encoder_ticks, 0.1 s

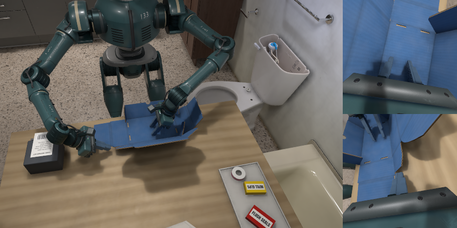R joints 63 41 -66 66 -66 76 -74, 548 -178 36, -5 71 -71, 100 0 -6, 0. L joints 87 30 -105 90 -75 50 -39, 482 25 18, -1 -47 -88, -100 2 0, 36. Torso joints 353. Base. Camera 1167 -98 924, -63 19 -75, 24 97 4
2767,2511,1299,2798,1292,2908,1202,0,3036,2384,851,3070,1198,2615,1605,36,353,0,0,2048

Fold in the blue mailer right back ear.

2767,2437,1306,2696,1302,2905,1152,0,3024,2376,842,3059,1188,2607,1603,36,352,0,0,2048
